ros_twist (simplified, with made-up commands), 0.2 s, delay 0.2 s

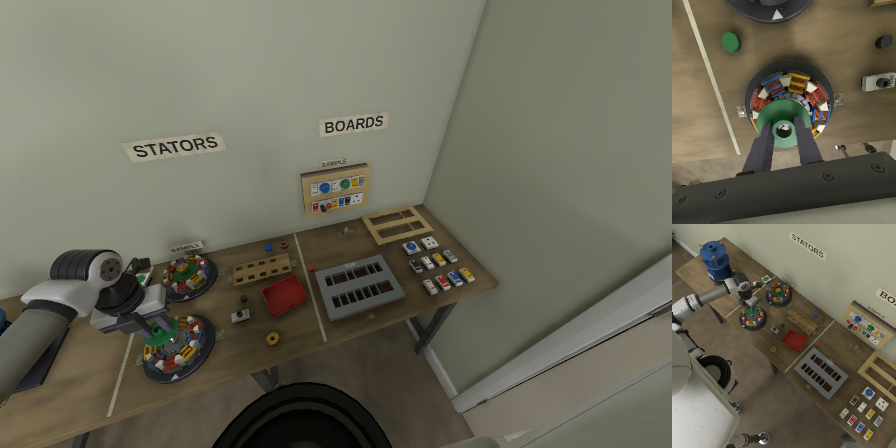R 596 286 105, 0 1 -100, 9 -100 -1, 27. Base. Camera 249 -26 646, 69 -23 -68, -32 -95 0

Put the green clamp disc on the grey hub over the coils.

twist: {linear: {x: -0.002, y: -0.003, z: -0.005}, angular: {x: 0.00, y: 0.00, z: 0.00}}
gripper: {position: 0.000}
cmd_vel: {linear: {x: 0.000, y: 0.000}, angular: {z: 0.00}}
